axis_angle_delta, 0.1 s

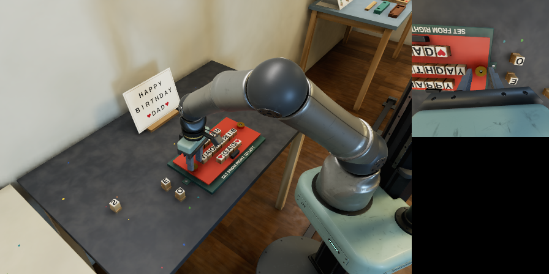R 387 -280 52, 0 1 -100, 79 61 1, 38. Base. Camera 594 367 786, -26 -69 -68, -93 36 0

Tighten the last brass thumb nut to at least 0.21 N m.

position: -1.2 1.0 4.7
base: 0.0 0.0 0.0
